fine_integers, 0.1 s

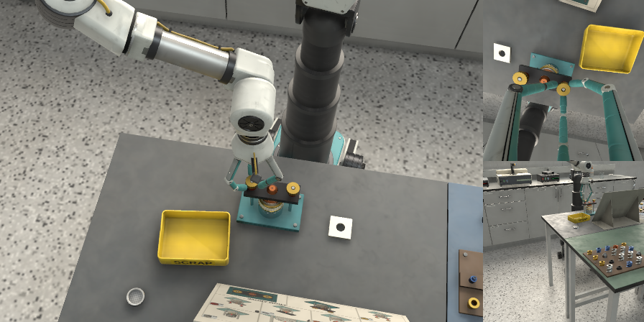R 381 -52 914, 0 0 -100, -12 -99 0, 28, tips 0 -21 199, 19 9 199, -17 10 199. Base. Camera 943 132 2065, -46 -17 -87, -33 94 -1
38111,-5188,91388,31354,-1809,-65,2824,0,-2054,19901,1904,914,19920,-1739,966,19894,0,0,0

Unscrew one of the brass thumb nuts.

38120,-5214,91396,29714,-10229,-84,3253,0,-2355,19901,2147,1130,19921,-2042,1110,19895,-4,13,1
